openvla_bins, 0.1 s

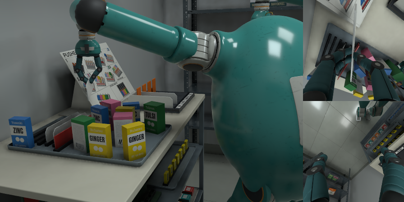R 461 -233 1345, 5 96 27, -94 14 -32, 126, tips 0 -75 146, 12 74 147, -12 74 147. L -229 -79 1170, 1 97 26, 99 -4 10, 0, tips 0 5 145, 12 -8 146, -12 -9 146. Base. Camera 400, -4 -96 -27

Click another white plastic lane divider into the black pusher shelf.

128 128 128 128 128 128 255 128 128 128 128 128 128 128 128 128 145 123 144 126 111 123 0 128 128 128 128 128 128 128 128 128 128 128 128
